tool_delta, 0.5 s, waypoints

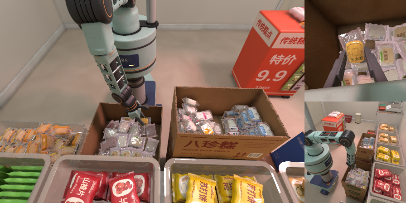R -56 758 490, 40 91 -9, -3 -9 -100, 37. Camera 1338, -1 77 64, 100 1 0

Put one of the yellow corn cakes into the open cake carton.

R554521375493500513499
